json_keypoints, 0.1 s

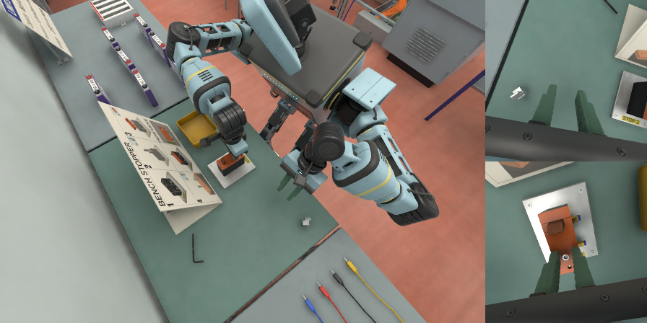R 456 55 98, 0 0 -100, -16 -99 0, 19. L 450 283 172, 46 -1 -89, -2 -100 1, 28. Base. Camera 671 345 810, -28 -31 -91, -73 68 -1
{"right": {"points": [455.4, 54.6, 217.9, 458.9, 73.8, 97.9, 452.7, 35.6, 97.8]}, "left": {"points": [394.9, 284.7, 278.4, 449.3, 258.7, 171.9, 450.4, 307.1, 171.6]}, "base": [0.0, 0.0, 0.000]}

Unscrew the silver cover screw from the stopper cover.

{"right": {"points": [455.1, 54.8, 217.9, 467.8, 70.9, 98.1, 444.0, 40.3, 97.7]}, "base": [0.0, 0.2, 0.000]}
